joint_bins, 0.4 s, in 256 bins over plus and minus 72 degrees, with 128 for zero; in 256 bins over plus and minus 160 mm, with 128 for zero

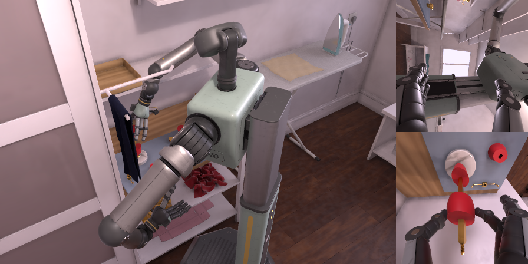R joints 97 41 -112 108 -41 -5 5, 568 -76 948, 27 43 -86, -86 52 -1, 46, tips 0 -33 144, 23 79 145, 0 30 146, -23 87 141. L joints 40 57 -114 91 0 81 -155, 195 139 865, -32 -90 30, 19 25 95, 126, tips 0 76 145, 23 -74 147, 0 -74 147, -23 -74 147. Torso joints 767. Base. Camera -319 948 2004, 35 -69 -63, -90 -44 -2

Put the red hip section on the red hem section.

113 126 124 120 141 121 116 64 128 128 128 128 128 128 128 128 128 128 128 128 128 128 128 128 128 128 128 255 128 128 128 128 128 128 128 128 128 128 128 128 128 128 128 128
